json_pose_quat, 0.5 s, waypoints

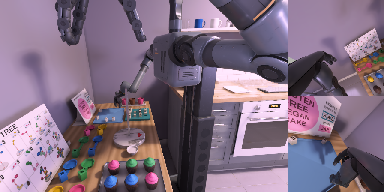R 349 -471 67, 1 1 -100, 50 -87 -1, 17, tips 17 23 123, 26 69 125, 6 44 75, -13 40 67. L 391 464 571, 0 0 -100, -100 0 0, 96, tips 17 13 122, 29 -106 123, 6 -107 125, -18 -107 121. Base. Camera 395 752 549, -21 -93 -31, -97 23 -3
{"right": {"position": [0.349, -0.471, 0.067], "rotation": [0.006, -0.967, -0.256, -0.005], "gripper": 0.017, "thumb": [0.017, 0.023, 0.123], "index": [0.026, 0.069, 0.125], "middle": [0.006, 0.044, 0.075], "ring": [-0.013, 0.040, 0.067]}, "left": {"position": [0.391, 0.464, 0.571], "rotation": [0.000, 0.707, -0.707, 0.000], "gripper": 0.096, "thumb": [0.017, 0.013, 0.122], "index": [0.029, -0.106, 0.123], "middle": [0.006, -0.107, 0.125], "ring": [-0.018, -0.107, 0.121]}, "base": [0.000, 0.000, 0.000]}

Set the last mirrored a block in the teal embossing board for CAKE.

{"right": {"position": [0.478, -0.524, 0.065], "rotation": [-0.003, -0.999, -0.047, -0.002], "middle": [0.006, 0.044, 0.074], "ring": [-0.013, 0.040, 0.066]}, "base": [0.000, 0.000, 0.001]}
